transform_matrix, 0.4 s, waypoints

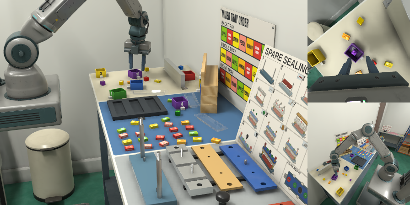R 517 280 54, -4 14 -99, 89 -45 -10, 45. Base. Camera 205 -1472 558, 20 91 -36, 97 -22 -3
matrix: 0.464 0.885 -0.038 0.517 0.880 -0.455 0.137 0.280 0.104 -0.097 -0.990 0.054; gripper: 0.045
base: 0.000 0.000 0.000

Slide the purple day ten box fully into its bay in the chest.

matrix: -0.065 0.996 -0.068 0.523 0.970 0.079 0.231 0.263 0.235 -0.051 -0.971 0.057; gripper: 0.055
